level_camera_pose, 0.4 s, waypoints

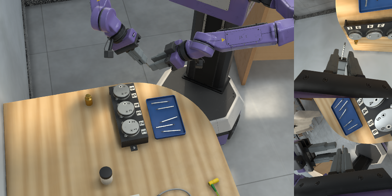R 1 1130 1022, 61 78 -14, -76 63 16, 4. L 46 1140 1014, -75 64 17, -22 1 -97, 25. Camera 1323, 1 80 60, 100 -2 0
R500783506561578486424563516004 L512785504425564517478501403025

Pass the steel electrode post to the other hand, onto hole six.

R491785503542590495410543501000 L521777501425564517478500402025
